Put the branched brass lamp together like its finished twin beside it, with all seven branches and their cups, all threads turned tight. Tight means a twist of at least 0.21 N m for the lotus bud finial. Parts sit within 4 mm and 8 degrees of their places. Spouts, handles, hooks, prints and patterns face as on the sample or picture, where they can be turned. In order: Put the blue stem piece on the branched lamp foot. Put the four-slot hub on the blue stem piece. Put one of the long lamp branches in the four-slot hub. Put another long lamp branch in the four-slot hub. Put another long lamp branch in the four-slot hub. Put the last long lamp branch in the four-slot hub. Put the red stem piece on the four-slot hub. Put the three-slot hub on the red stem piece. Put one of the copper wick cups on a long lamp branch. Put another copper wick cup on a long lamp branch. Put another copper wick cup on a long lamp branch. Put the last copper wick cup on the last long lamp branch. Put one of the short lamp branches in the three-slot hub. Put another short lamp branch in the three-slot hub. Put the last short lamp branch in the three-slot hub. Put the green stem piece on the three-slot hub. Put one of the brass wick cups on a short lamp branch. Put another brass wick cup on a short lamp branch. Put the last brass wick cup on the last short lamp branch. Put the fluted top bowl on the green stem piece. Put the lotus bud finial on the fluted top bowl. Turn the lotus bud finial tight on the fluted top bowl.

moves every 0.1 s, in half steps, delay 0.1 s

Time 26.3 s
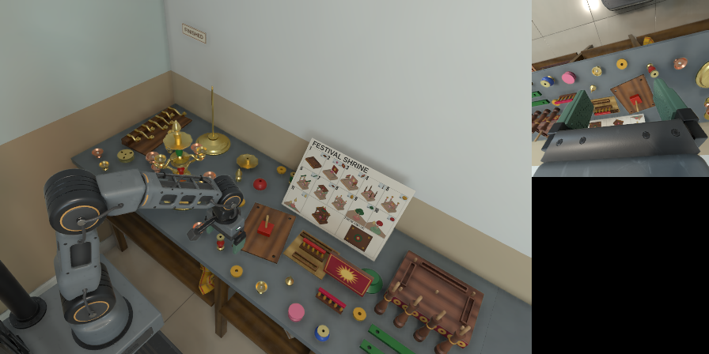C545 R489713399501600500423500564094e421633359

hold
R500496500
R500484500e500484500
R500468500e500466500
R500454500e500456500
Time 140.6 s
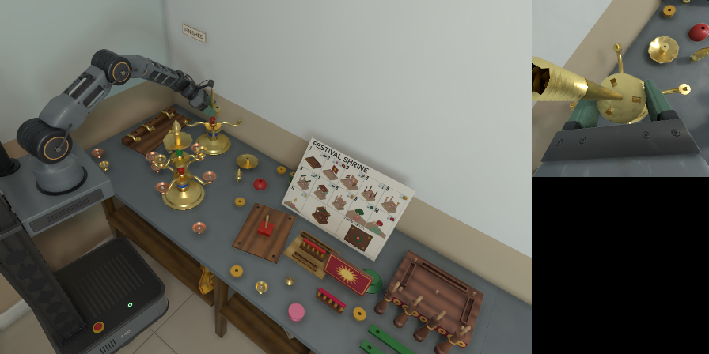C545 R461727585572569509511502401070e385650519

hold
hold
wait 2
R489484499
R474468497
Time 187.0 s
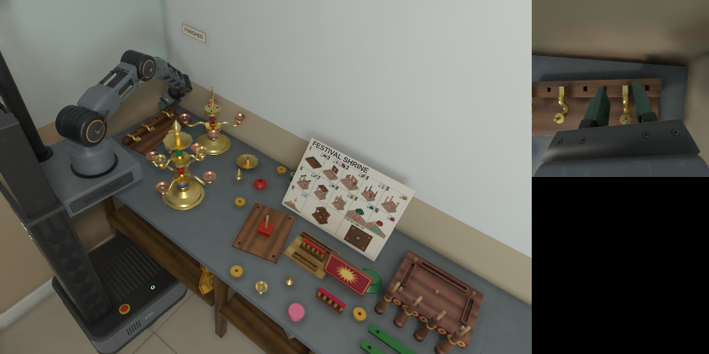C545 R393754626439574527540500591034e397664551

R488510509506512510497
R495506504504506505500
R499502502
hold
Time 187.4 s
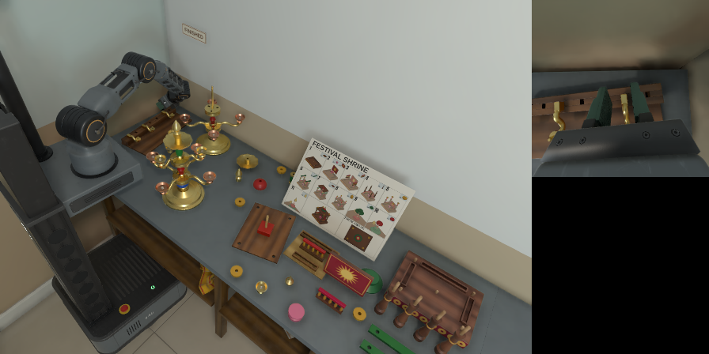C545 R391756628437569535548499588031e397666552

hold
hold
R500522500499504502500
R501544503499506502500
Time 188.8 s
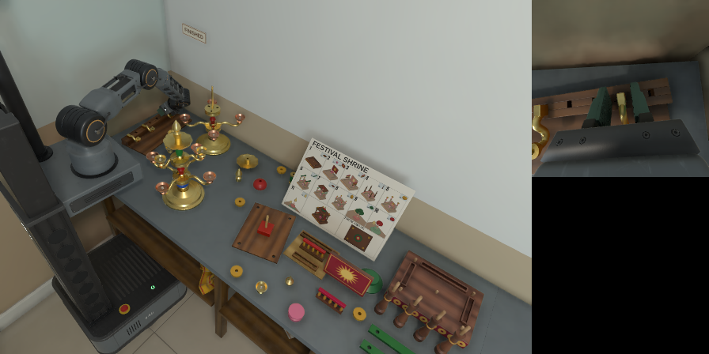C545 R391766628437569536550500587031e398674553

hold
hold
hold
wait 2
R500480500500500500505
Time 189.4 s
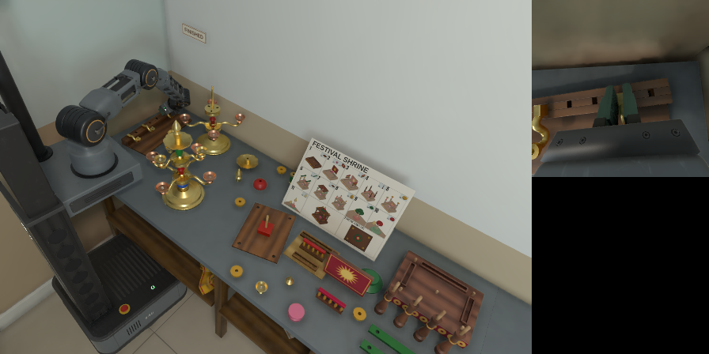C545 R391766628437569536550500587011e398674553

R500458500
R500444500
R502444497500502500500
R509446489500508500500
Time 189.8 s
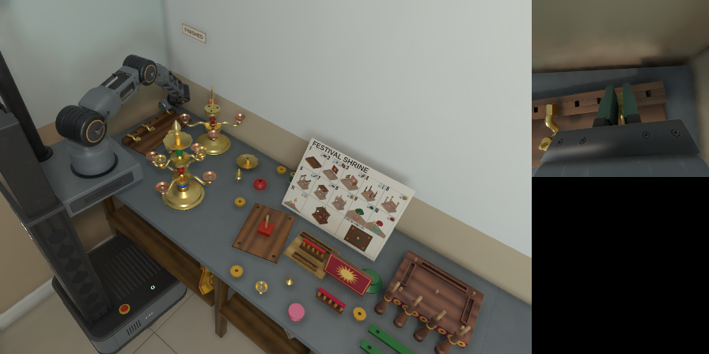C545 R391759628437569537550500586011e397668552

R519444474498514499500
R533438457498522499500
R543430444498530499500
R548430435497532496500
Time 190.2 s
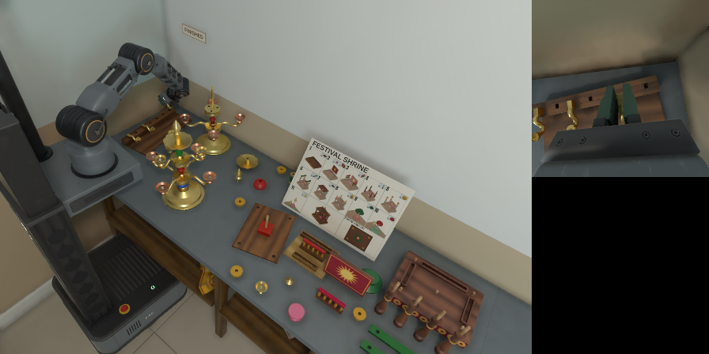C545 R395747623442569542559500581011e398653547

R551432430497532496500
R554436427497534498500
R560442426497536498500
R563448425498536499500
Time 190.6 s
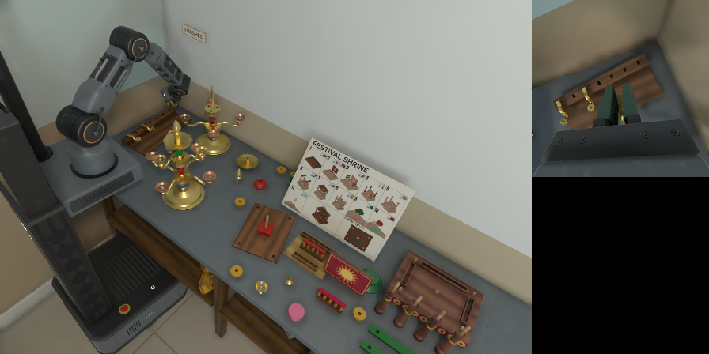C545 R406732608455571554577500564011e398634533

R565452424500536500500
R568454423499538502500
R572458425500538500500
R574460429502538501500
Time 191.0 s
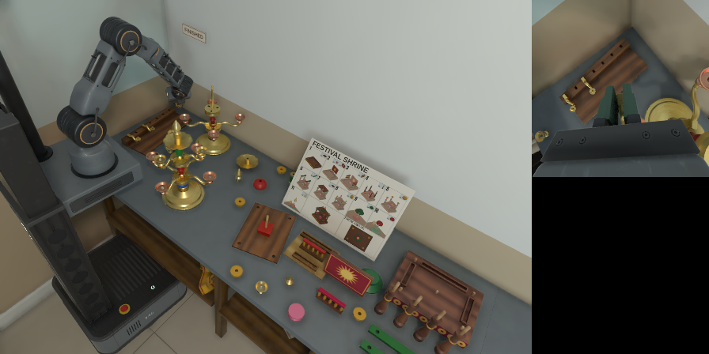C545 R420722592471571564591500541011e398622518

R581462433502538501500
R591468441500538500500
R596476448500538500500
R599488462500536500500
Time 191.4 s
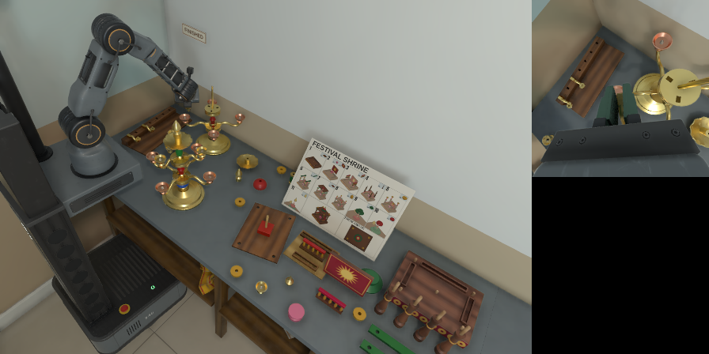C545 R437714578490570570599500514011e397617507

R595496473500534500500
R575502485498526499500
R551504492498516499500
R524504498
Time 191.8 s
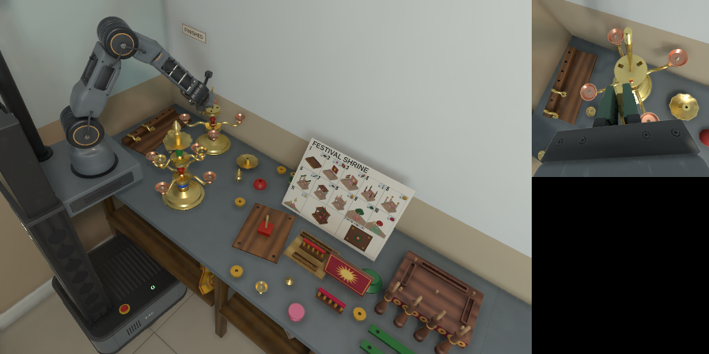C545 R454712572505570571600501492011e402618504

R510502499501502498500
hold
R500498500500502500500
hold
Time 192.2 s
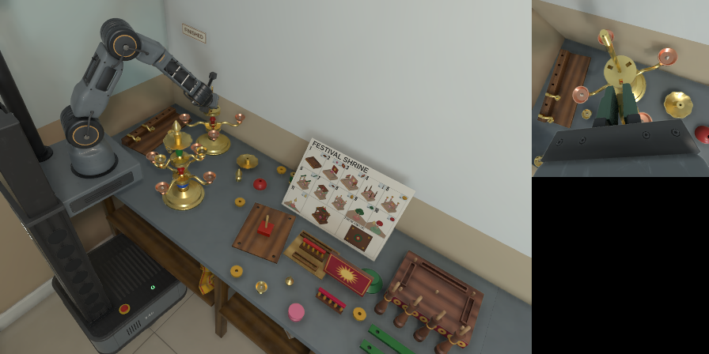C545 R459713571509570571599500487011e403619504

hold
hold
R502502522
R503506543500502500500
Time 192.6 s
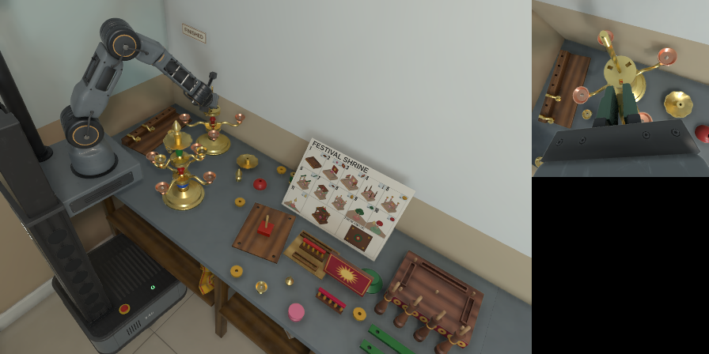C545 R459713572510570570599500487011e403619504

R503514543
R502518529500502500500
R502518513
R500518504
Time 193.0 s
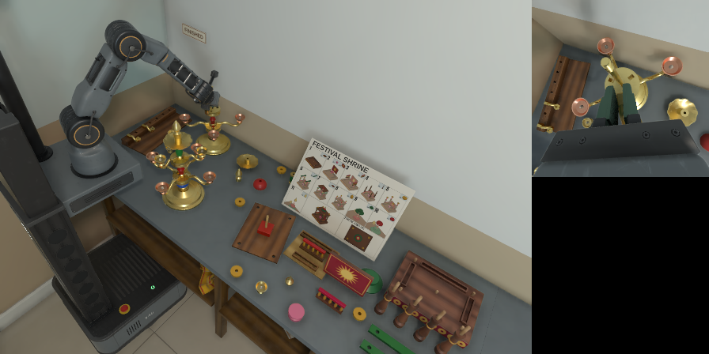C545 R460716579510570570599500485011e405622509

hold
R500504500
R500502500
hold
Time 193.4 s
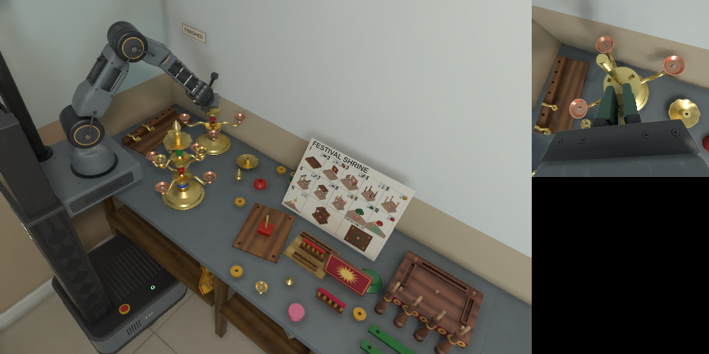C545 R460718580510570570599500485011e406623510

hold
hold
R500508500
R500516500
R500520500
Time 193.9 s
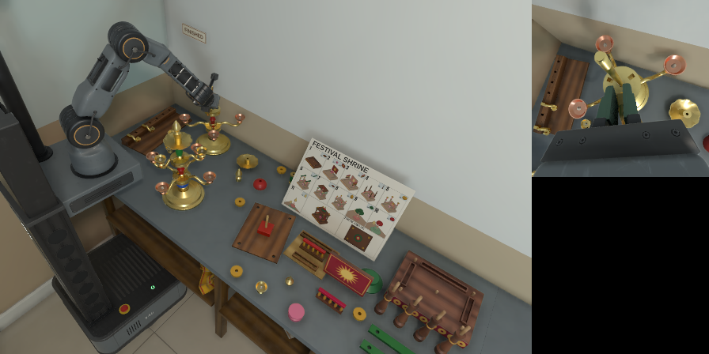C545 R460718580510570570599500485011e406623510

R500516500500500500519
R500510500
R500504500
hold
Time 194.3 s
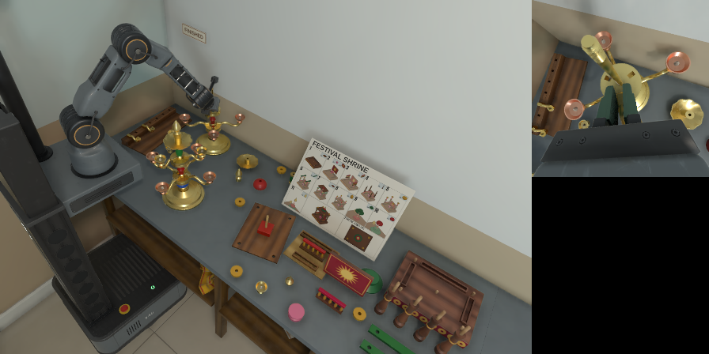C545 R460722580510570570599500485011e408625511

hold
hold
hold
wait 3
R498484487
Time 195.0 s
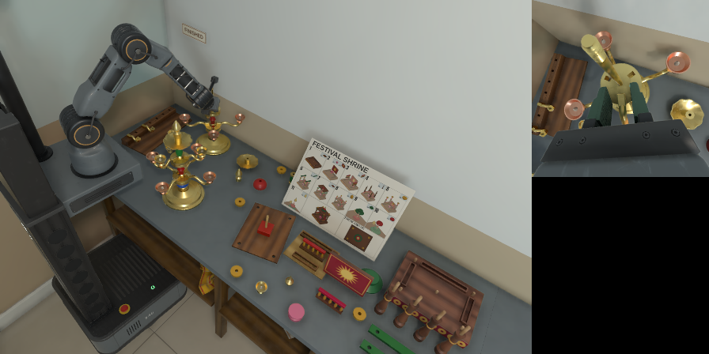C545 R460722580510570570599500485030e408625511

R495468476
R482460474497494501500
R470462481493486501500
R443464491488476500500
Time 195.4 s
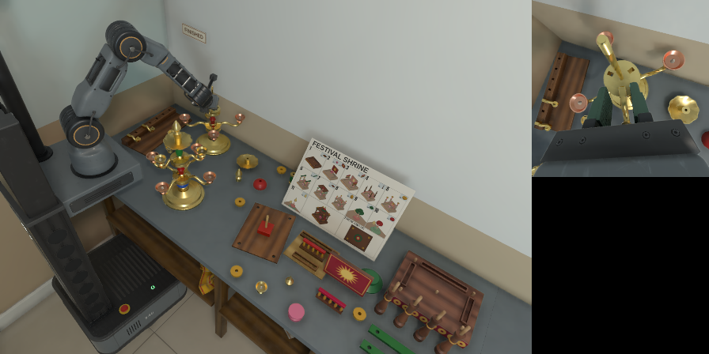C545 R458716576509571570599500487030e404621508

R418466500486470501500
R403478510481468501500
R403492514480468498500
R407508519480466498500
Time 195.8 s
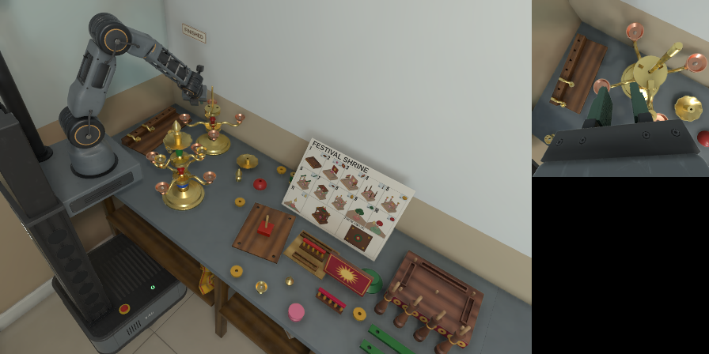C545 R442710575496578563600500506030e395615505

R409522520480466498500
R414536523481466496500
R418548523482468495500
R420560524481468494500
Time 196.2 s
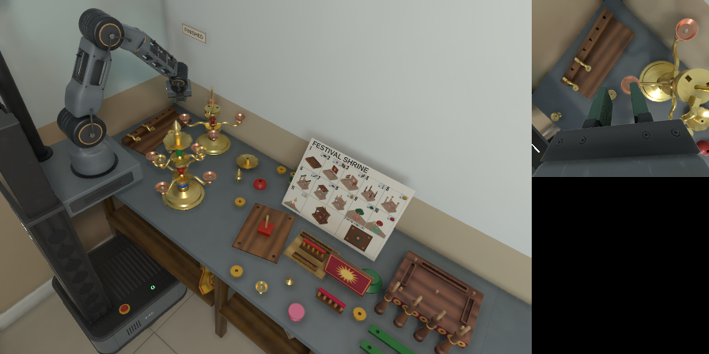C545 R423714579485586549595500530030e389614508

R422566525482468492500
R424570526483468490500
R425570524484468491500
R425572524485466489500
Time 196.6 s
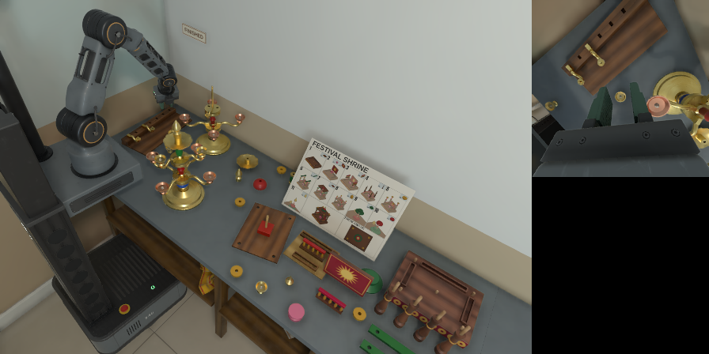C545 R406728584481593532586500552030e388619519

R426574523485466489500
R427574523486468488500
R430574523489468487500
R437570522489468487500
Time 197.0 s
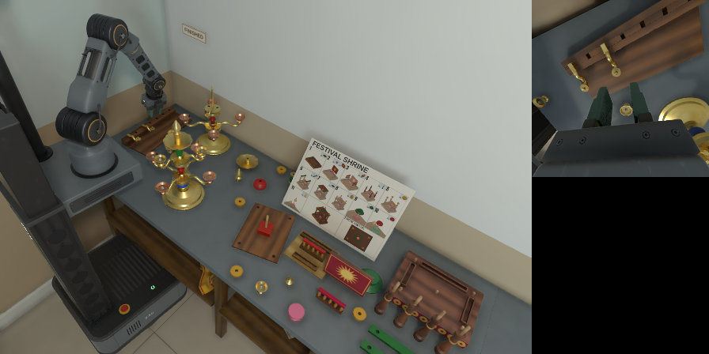C545 R390744589483597517570500571030e383627533

R447566521491472488500
R461550517494480490500
R475532511497486494500
R488514505
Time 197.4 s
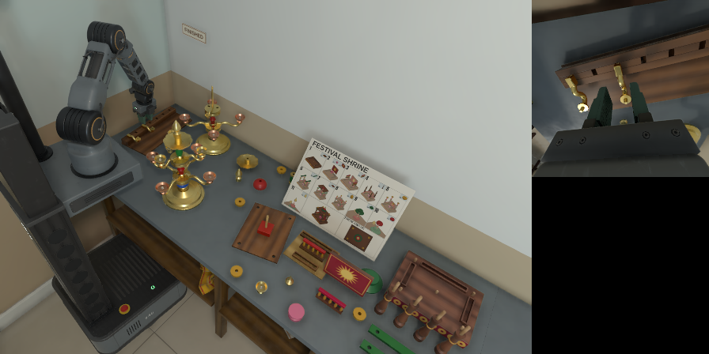C545 R380756593489599508556500583030e377637544

R496506503498498499500
hold
hold
hold
